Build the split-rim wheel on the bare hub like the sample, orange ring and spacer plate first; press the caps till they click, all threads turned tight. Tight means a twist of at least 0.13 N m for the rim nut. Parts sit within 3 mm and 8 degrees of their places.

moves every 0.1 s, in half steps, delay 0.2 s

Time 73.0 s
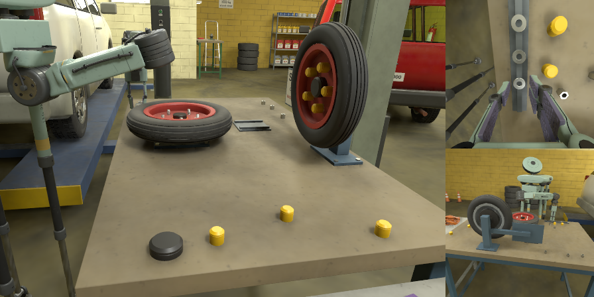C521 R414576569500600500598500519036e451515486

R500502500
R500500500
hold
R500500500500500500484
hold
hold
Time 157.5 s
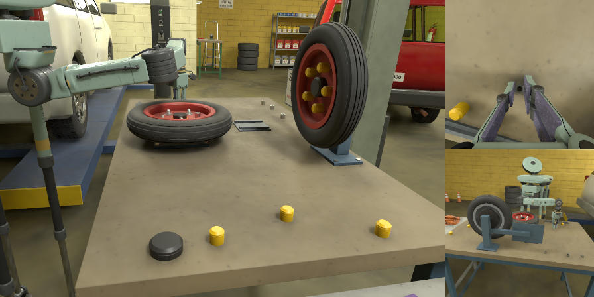C521 R454580580501600500558500418016e453527490

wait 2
R500474500500484500500
R500444500500464500500
R500422500500446500500
R499416498498436501500
R500412492498430501500e488456503
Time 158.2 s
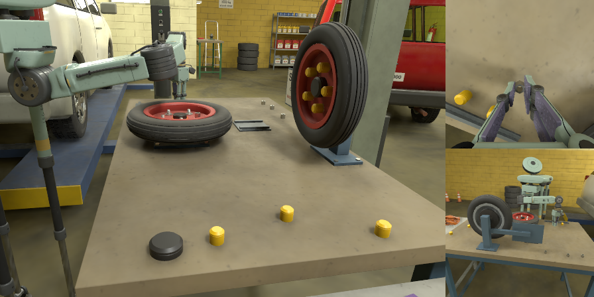C521 R454572580500600501572500430016e453524490

R501420479500430500500e488452487
R502438452500430500500
R502460429500430500500
R502480415498430501500e498496422
R503492410498430501500e492490415
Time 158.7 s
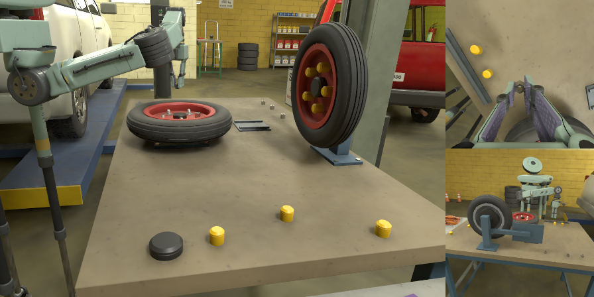C521 R454552573501600501599499489016e450514487

R503496412498430501500e491502413
R503498410499428502500e485498413
R501498411499430502500e479496415
R502496408498430501500e470490413
R503496410498428501500e471502417
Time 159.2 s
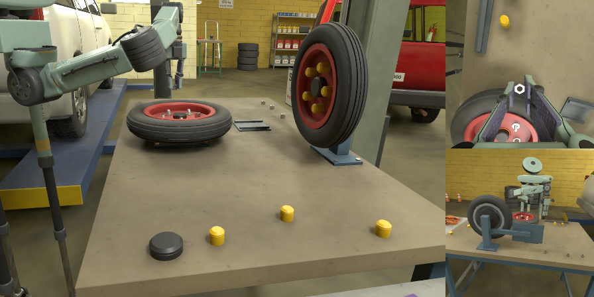C521 R454550548500600501585499552016e448514464

R503496410498428501500e465498418
R503498412498430501500e455488419
R503498410498430501500e451494420
R501508413500430500500e451502424
R502520423500432500500e451502433
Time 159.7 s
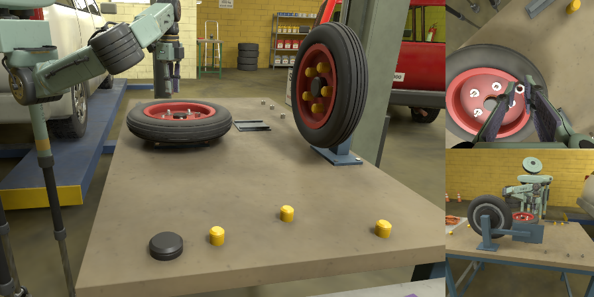C521 R455549523501600500534500594016e439512440

R502532446498438501500e464506452
R501536473498452501500e487518476
R502526491498472501500
R499512498
hold
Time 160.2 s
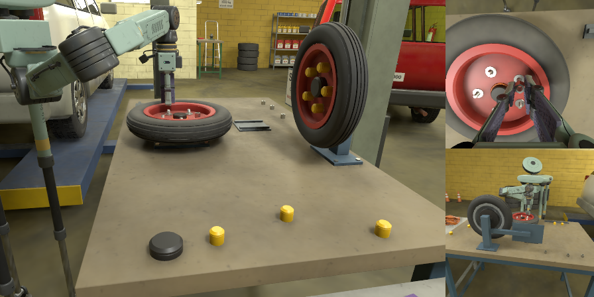C521 R455556509500600500481500598016e428515425

hold
hold
R502504499
R502510499502500499500
R500512500
R500514500
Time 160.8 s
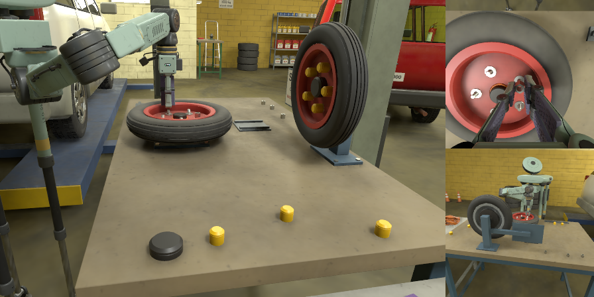C521 R455557508500600500479500598016e429516424

R500514500
R500514500
hold
hold
R500504500500544500500
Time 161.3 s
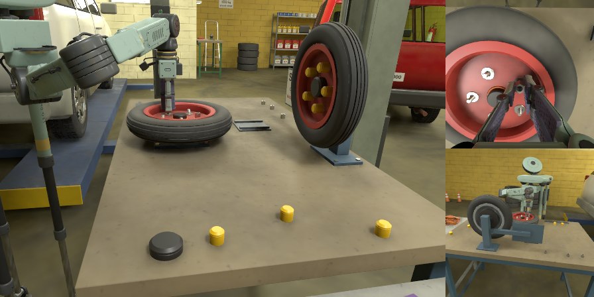C521 R455560508500600501479500598016e429518423

R500504500500588500500
R500504500501602502500
R500504500501604502500
R500504500500606500500e488476501
R500504500500606500500e496492501
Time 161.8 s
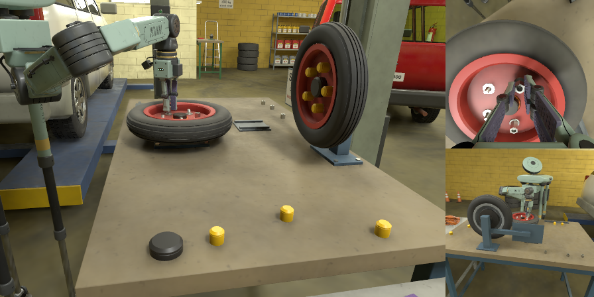C521 R455560508500600501538499592016e426512423

R500504500501606502500e502504499
R500504500501604502500e500500500
R500504500500606500500e500502500
R500504500500606500500e504508501
R500504500501604502500e502502501
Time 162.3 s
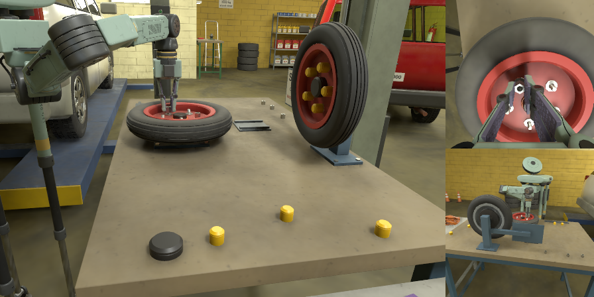C521 R455561508500600500598500519016e424509423

R500504500501604502500e500500500
R500504500501604502500e498498501
R500504500501606502500e500500500
R500504500500604500500e500500500
R500502500500606500500e504508501
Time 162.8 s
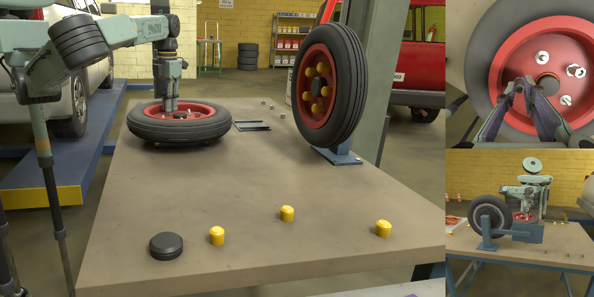C521 R455561508500600500571500430016e424509423

R500502500501606502500e498498499
R500502500501606502500e502502501
R500502500500606500500e502502501
R501502502500604500500e504506501
R500502500501604502500e498498501
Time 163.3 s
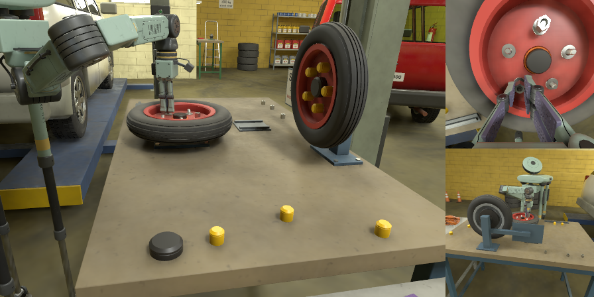C521 R455561508500600500480500402016e424509423

R500502500501602502500e500500500
R500502500500604500500
R501502502500598500500e492482502
R501502502500562500500
hold
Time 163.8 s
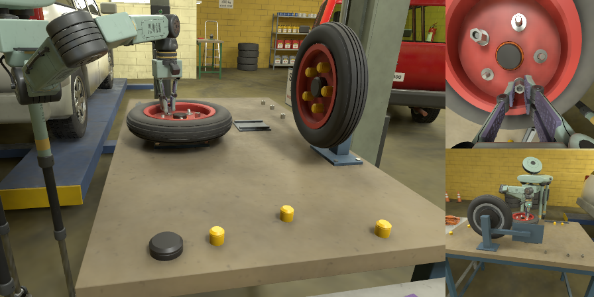C521 R455561508501600500408501460016e424507423

hold
hold
R500502500500500500510
R500502500500500500508
hold
hold
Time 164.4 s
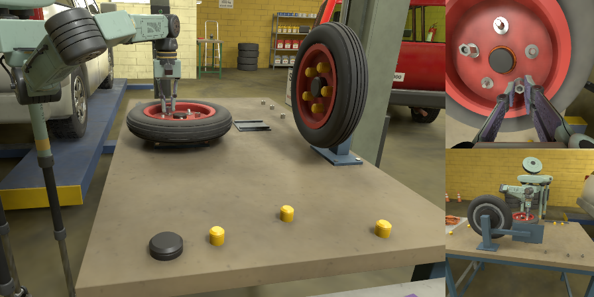C521 R455561508500600500402501478016e423506424

hold
hold
R501500502500474500500
R501500502500432500500e518536497
R500500500500404500500
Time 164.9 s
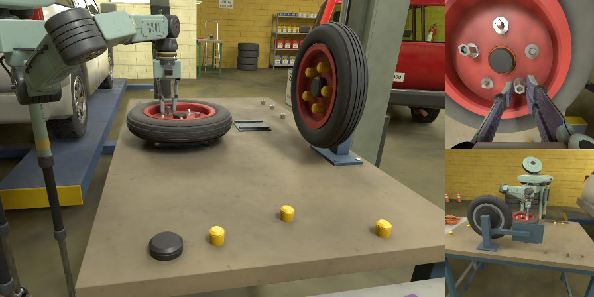C521 R455561508500600500403501476025e423506424

R502500499500396500500
R500500500500392500500
R500500500500392500500e509518502
R500502500500394500500
R500500500499394498500e500498500
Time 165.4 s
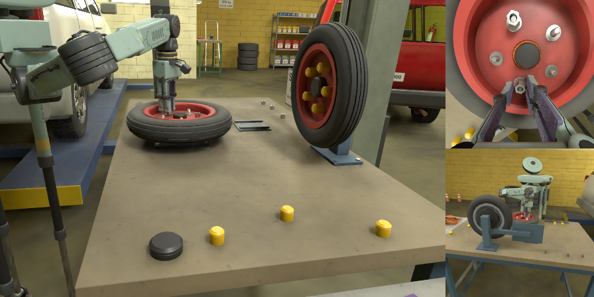C521 R455561508500600501460501409024e428517423

R500500500499392498500e500498500
R500500500500392500500e496490499
R500500500500394500500
R500500500500392500500e500500500
R500500500500394500500e500500500
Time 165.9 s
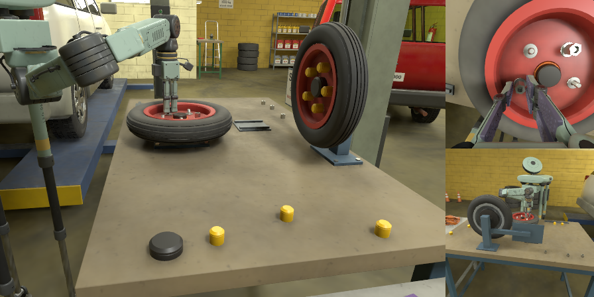C521 R455561508500600500556500417024e429517424

R500498500499394498500e498494501
R500500500500394500500e502504499
R500500500500392500500e498496499
R500500500500394500500e502506499
R500500500500396500500e498496499
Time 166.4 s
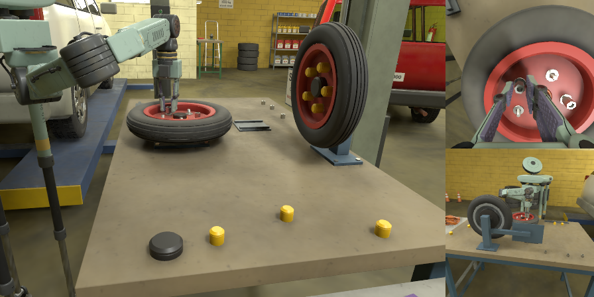C521 R455561508500600500600500503024e429518424

R500500500500396500500e500500500
R500500500500394500500e497496497
R500500500500394500500e502506499
R500500500500392500500e501498502
R500500500500392500500e502504499
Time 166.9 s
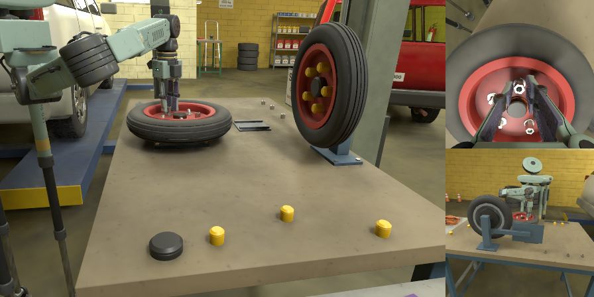C521 R455561508500600500551500586024e429517424

R500500500500392500500e498496499
R500500500500394500500e502504501
R500498500500394500500e498494499
R501500502502418499500
R500500500500460500500
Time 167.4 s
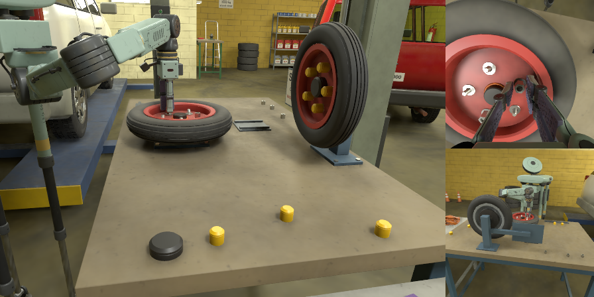C521 R455561508500600500455500589024e429518424

R500500500500490500500
hold
R500500500
R500500500500500500488
hold
hold
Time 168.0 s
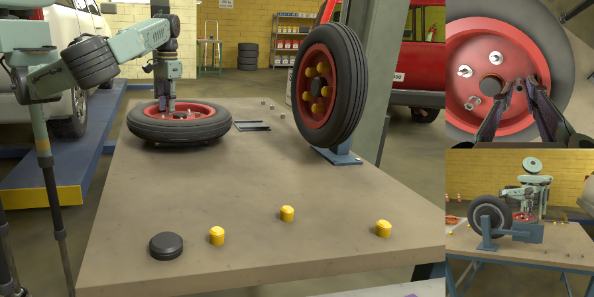C521 R455561508500600501432499573024e429518424

hold
R500500500500500500493
hold
hold
hold
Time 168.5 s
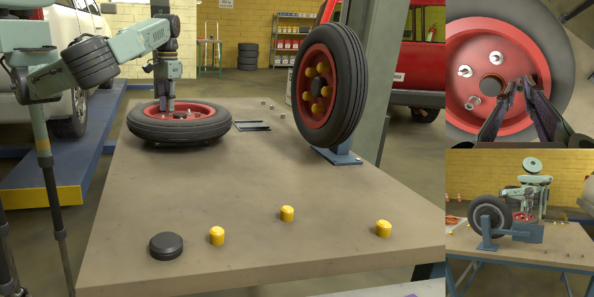C521 R455561508500600500432500573016e429518424

R500500500500524500500
R500500500500566500500e485466498
R500500500500598500500
R500500500500606500500
R500500500500606500500e488476501
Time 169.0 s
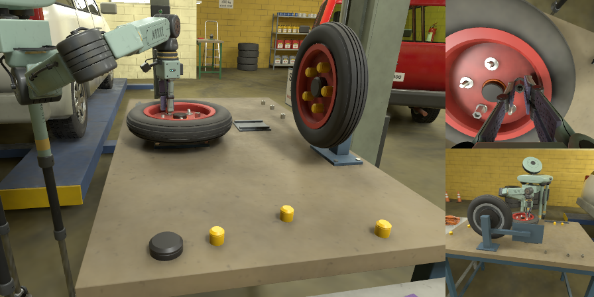C521 R456561508500600501459500591016e428515423

R500500500500608500500e494490502
R501500502500606500500e502504499
R499500502501606502500e498496501
R501500502501606502500e500500500
R501500502500608500500e502504499
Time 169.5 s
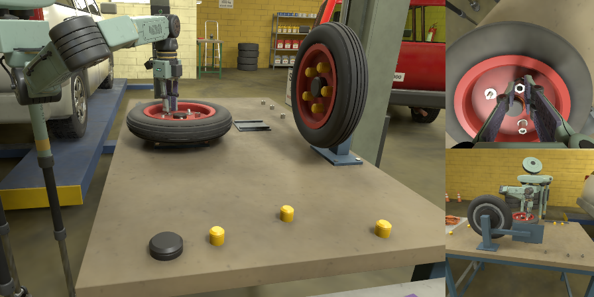C521 R455561508500600500555500584016e425509423

R501500502500606500500e502502499
R501500502500608500500e500498500
R501500502500608500500e500498500
R501500504500608500500e504506501
R501500504500606500500e500498500
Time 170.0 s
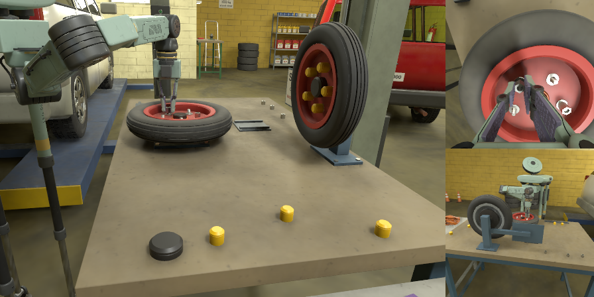C521 R455561508500600500600500498016e425509423

R501500504500604500500e500500500
R503500503500606500500e500498500
R502500501502608499500e502506499
R502500501502608499500e498498499
R502500501500606500500e500500500
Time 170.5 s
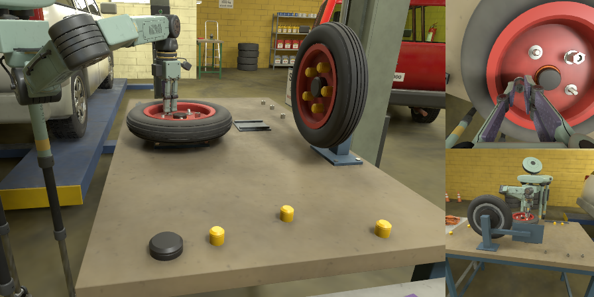C521 R455561508500600500552500415016e425509424

R502500501500608500500e502504499
R502500501500608500500e502504499
R502500501500608500500e504508499
R502500501500608500500e500498500
R502500501500608500500e500500500
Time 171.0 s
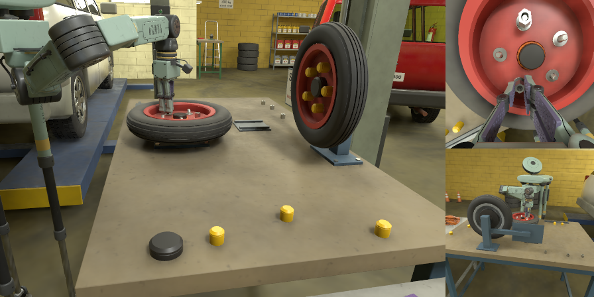C521 R455561508500600500447500415016e425509424

R502500499500608500500e496494501
R502500499500584500500
R502500499500542500500
hold
hold
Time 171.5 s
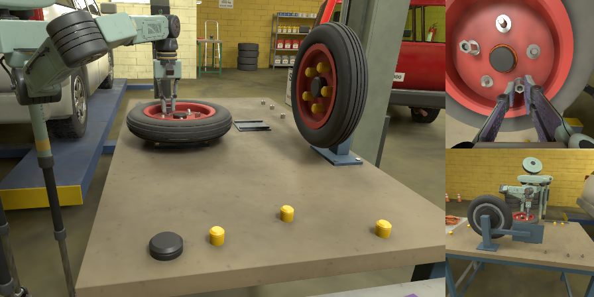C521 R455561508500600500403500477016e424507424

R502500499500498500510
R502500499500498500509
hold
hold
R498500501500492500500
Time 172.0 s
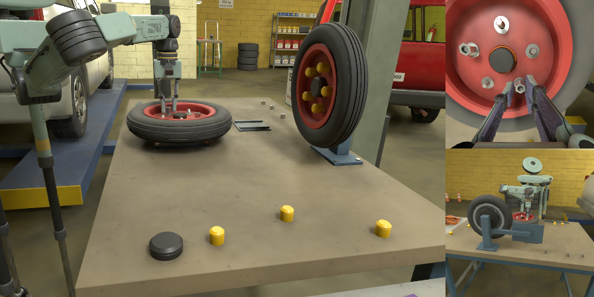C521 R456561508500600501403500478025e423506424

R498500501500456500500
R500500500500416500500
R500502500500396500500e527552499
R500502500499396498500
R501500502499392498500e513526501
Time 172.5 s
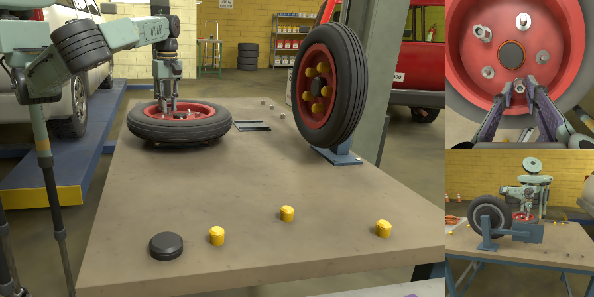C521 R455561508500600501420500439025e425511423

R500500500500394500500e504510501
R500500500500394500500e500500500
R500500500500392500500e500500500
R500500500500396500500e498496499
R500500500500394500500e500500500
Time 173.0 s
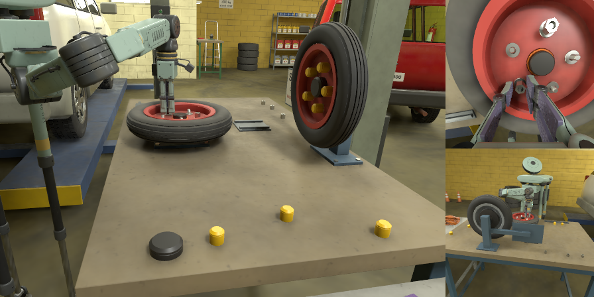C521 R455561509500600501509501400025e429517423

R499500498499394498500e500500500
R500500500500392500500e502504499
R500500500500396500500e500500500
R500500500500394500500e500502500
R500500500500392500500e498496499
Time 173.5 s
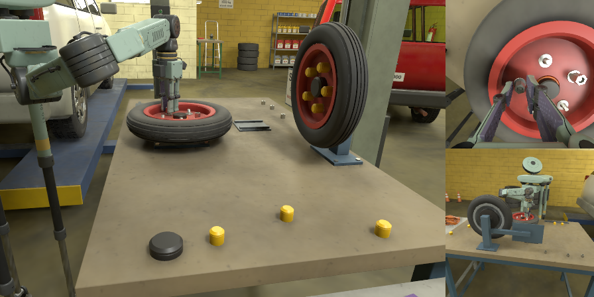C521 R455561508500600500589500454025e429517424

R500500500500392500500e499500498
R500500500500394500500e499500498
R500500500500392500500e502504499
R500500500500394500500e499500498
R500500500502392499500e500502500
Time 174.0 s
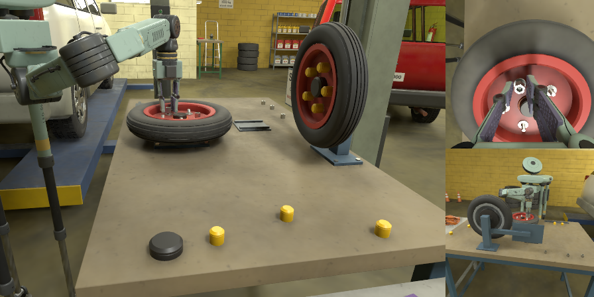C521 R455561508500600500586500550025e429517424

R500500500500392500500e498496499
R500500500499394498500e500500500
R500500500499392498500e500500500
R500500500500394500500e502504501
R502500499500392500500e500500500
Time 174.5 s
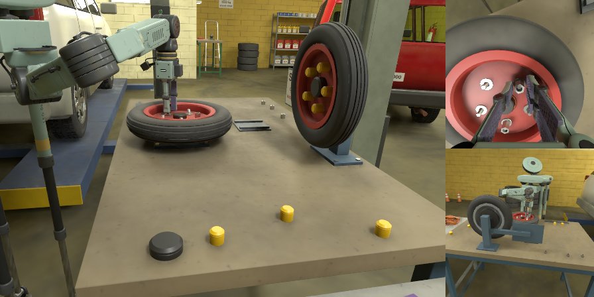C521 R455561508500600500493500600025e429518424

R502500499500402500500e498496501
R500500500500440500500
R500500500500480500500
hold
hold
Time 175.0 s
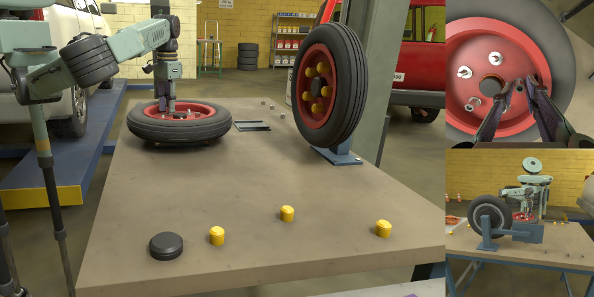C521 R455561508500600500432500573025e429518424

R498500501500500500487
hold
R500500500
hold
hold
hold
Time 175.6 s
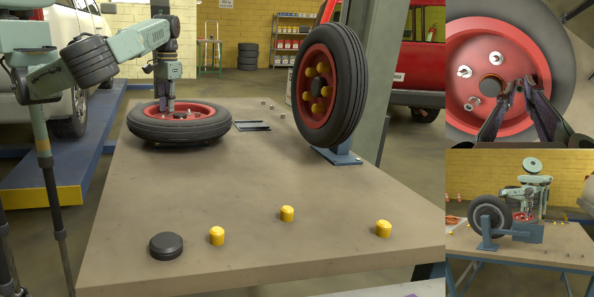C521 R455561508500600500432500573017e429518424

R500500500500508500493
R500500500500544500504
R500500500500584500500
R500500500500604500500
R500500500500606500500
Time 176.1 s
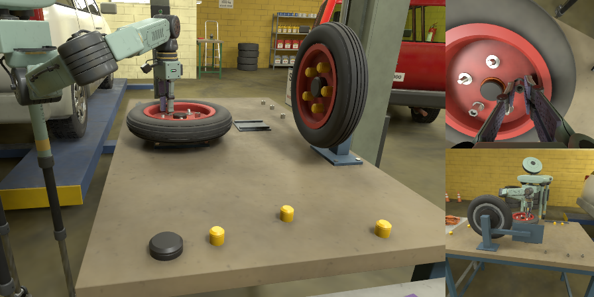C521 R455561508500600500451500587016e428516423

R501500502500608500500e490478501
R501500502500606500500e502502499
R501500502500606500500e502500499
R501500502500608500500e500498500
R501500502501608502500e498496501
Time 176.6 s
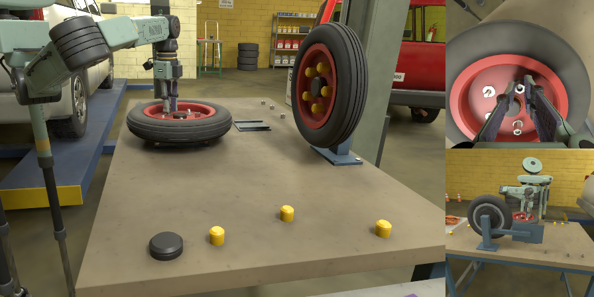C521 R455561508500600500546500589016e425509423

R501500502501608502500e504508499
R501500502500608500500e500498500
R501500502500606500500e500500500
R501500502500606500500e500502500
R501500502500606500500e502504499
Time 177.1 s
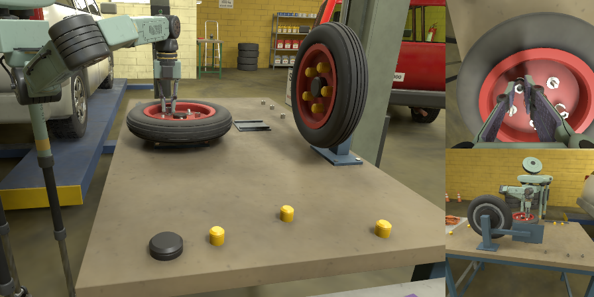C521 R455561508500600500600500508016e425509424

R501500502500606500500e500498500
R501500502500606500500e500500500
R501500502500608500500e504506499
R502500501500608500500e502502499
R502500501500606500500e500498500
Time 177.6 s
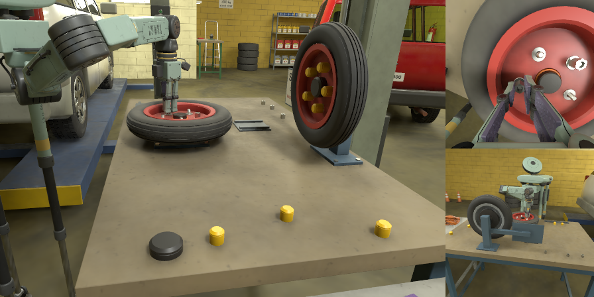C521 R455561508500600500559500420016e424509423

R502500501500606500500e498496501
R502500501500606500500e502504499
R502500501500608500500e498496501
R502500501500606500500e499500498
R502500501500606500500e502502499
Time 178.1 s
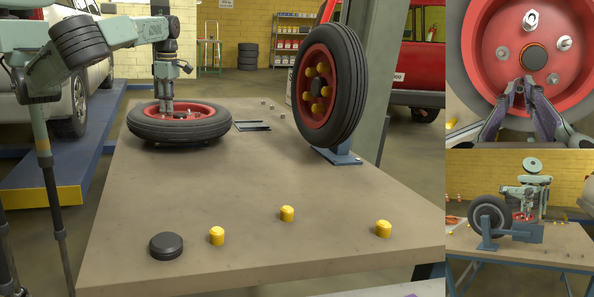C521 R455561508500600500464500407016e425509423

R502500501500606500500e504506499
R502500501500600500500
R502500499500562500500e492486502
hold
R502500499500504500500
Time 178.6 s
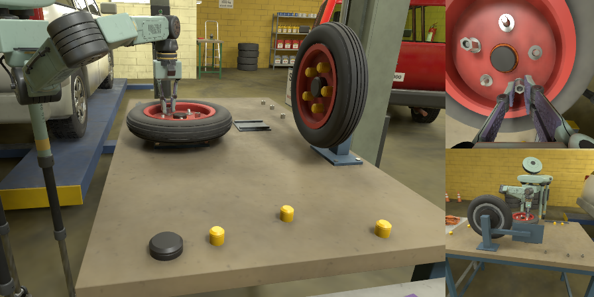C521 R455562508500600500403500474016e424507424

hold
R502500501500500500510
R502500499500498500508
hold
R500500500
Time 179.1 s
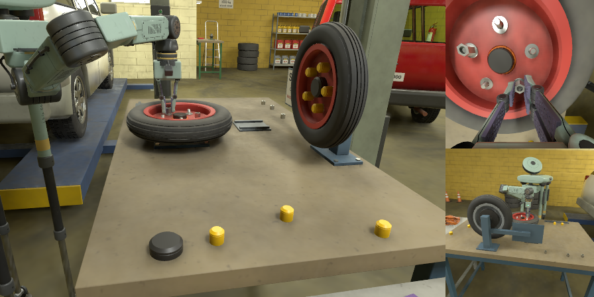C521 R455561508500600500402500479018e424507424

R498500501500492500500
R498500501500456500500
R500500500500416500500
R502500499500396500500
R500500500500392500500e525552501
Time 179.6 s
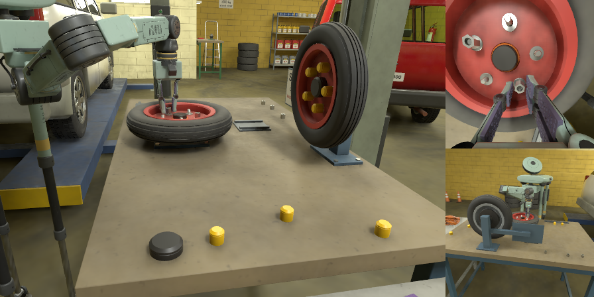C521 R455561508500600500410500457024e424509424

R501500502500394500500e518540499
R500500500500394500500e506514500
R500500500499394498500e502506499
R500500500499392498500e498496499
R500500500500392500500e500500500
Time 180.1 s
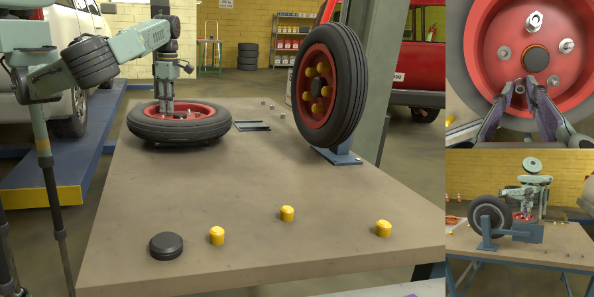C521 R456561508500600500488500401024e429518424

R500500500500394500500e498496499
R500500500500394500500e500500500
R500500500500394500500e498496499
R500500500500394500500e500500500
R500500500500396500500e499500498
